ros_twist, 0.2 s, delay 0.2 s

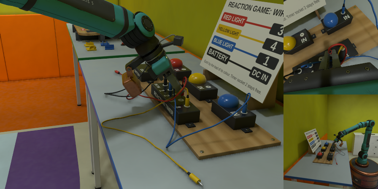R 644 66 90, 54 -26 -80, -44 -90 0, 10. Camera 174 -626 418, 41 83 -39, 90 -44 1

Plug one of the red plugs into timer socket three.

twist: {linear: {x: 0.001, y: 0.003, z: -0.011}, angular: {x: 0.00, y: 0.00, z: 0.00}}
gripper: {position: 0.000}
